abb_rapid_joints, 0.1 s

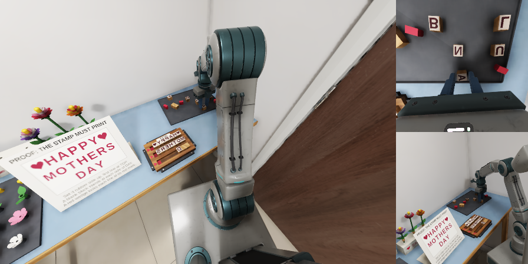R joints 4 22 -6 101 3 57 -27, 548 -68 35, 0 1 -100, 27 -96 -1, 32. Torso joints 327. Camera -4 129 532, 59 -18 -79, -28 -96 0
MoveAbsJ [3.9,22.0,-5.5,100.8,3.2,57.2,-26.7], vmax, fine, tool0;
g_MoveTo 31.8;
Set_torso [327.4];

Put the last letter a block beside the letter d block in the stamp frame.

MoveAbsJ [3.9,22.5,-5.5,101.3,3.2,56.2,-26.8], vmax, fine, tool0;
